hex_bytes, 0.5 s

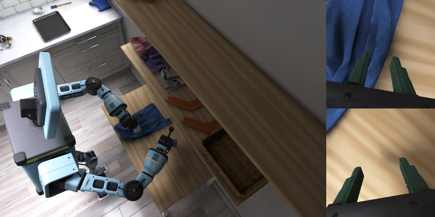R 28 1322 504, 14 93 35, 98 -10 -15, 60. L -165 1354 611, 36 93 12, 52 -8 -85, 34. Base. Camera 2236, -1 87 50, 100 1 0

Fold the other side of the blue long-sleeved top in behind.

800800800800800800735851875A0D8D082790FB7B800800800
